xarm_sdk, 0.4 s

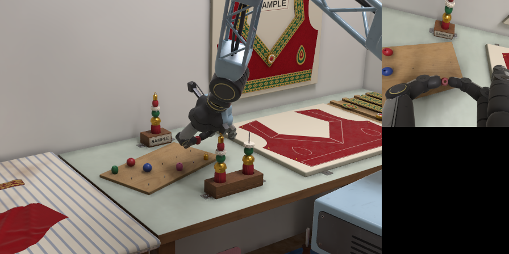R 917 -215 73, 61 -17 -77, -9 -98 15, 13, tips 0 -21 157, 30 113 167, 0 16 160, -30 104 172. Camera -307 873 696, 71 -62 -34, -66 -76 0
arm.set_servo_cartesian([917.4, -215.3, 73.3, 168.8, -37.9, 1.9])
arm.set_gripper_position(73)
arm.move_thumb(0.0, -20.6, 157.4)
arm.move_index(30.3, 112.5, 167.2)
arm.move_middle(0.0, 15.7, 159.8)
arm.move_ring(-30.3, 103.6, 172.0)

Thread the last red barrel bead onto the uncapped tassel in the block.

arm.set_servo_cartesian([835.0, -224.0, 134.9, 168.9, -37.7, 1.9])
arm.set_gripper_position(0)
arm.move_thumb(0.0, -16.0, 155.4)
arm.move_index(30.3, 103.9, 172.0)
arm.move_middle(0.0, 8.1, 155.8)
arm.move_ring(-30.3, 97.1, 175.2)
